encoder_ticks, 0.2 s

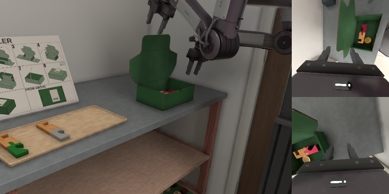R joints -12 0 3 103 -7 -78 20, 443 -236 114, 24 0 -97, -26 -96 -7, 44. L joints 4 -5 -20 119 -17 -95 -57, 494 31 338, 46 -20 -86, -88 0 -47, 64. Torso joints 924. Base. Camera -252 943 422, 61 -73 -32, -75 -66 8
1917,2052,2077,3225,1969,1163,2276,44,2098,1987,1823,3403,1854,971,1399,64,924,0,0,2048

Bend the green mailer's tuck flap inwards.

1916,2052,2077,3226,1969,1163,2276,44,2098,1987,1822,3404,1854,970,1399,64,924,0,0,2048
